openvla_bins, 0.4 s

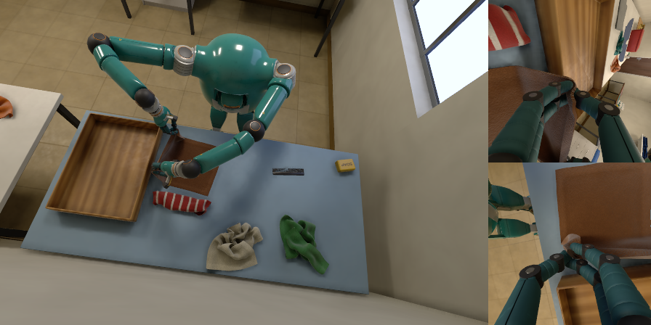R -334 -159 1064, 19 37 91, -27 91 -31, 0, tips 0 -5 145, 12 9 148, -12 -1 144. L -387 30 986, -80 2 60, -53 -48 -69, 0, tips 0 6 146, 12 -3 146, -12 -5 147. Base. Camera 1117, 10 -37 -92

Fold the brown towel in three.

144 144 151 144 105 137 0 128 132 125 128 125 126 128 124 126 136 141 151 129 129 129 0 128 128 128 128 128 128 128 128 128 128 128 128
